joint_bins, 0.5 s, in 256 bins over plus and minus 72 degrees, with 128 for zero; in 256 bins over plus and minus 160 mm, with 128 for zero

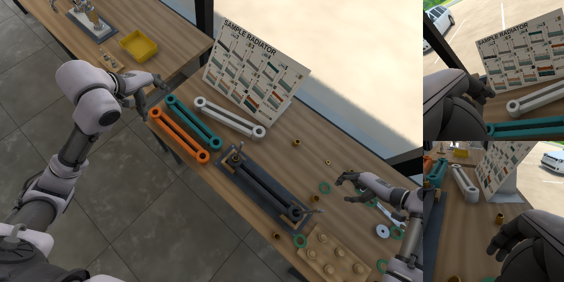R joints 19 31 74 71 -85 -40, 489 -370 127, -26 31 -91, 77 64 0, 40, tips 15 19 124, 23 74 126, 5 74 125, -11 40 66, -27 38 60. L joints 6 36 136 38 -93 33, 450 310 336, 0 -20 -98, -100 0 0, 96, tips 15 12 123, 26 -105 124, 5 -106 125, -16 -106 122, -40 -102 103. Torso joints 602. Base. Head 23 69. Camera 211 22 869, 33 14 -93, 40 -92 0

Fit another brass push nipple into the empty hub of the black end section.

114 129 140 130 135 130 106 128 128 128 128 128 128 128 128 128 128 128 128 128 128 128 128 128 128 128 128 128 255 128 128 128 128 128 128 128 128 128 128 128 128 128 128 128 128 128 128 128 128 128
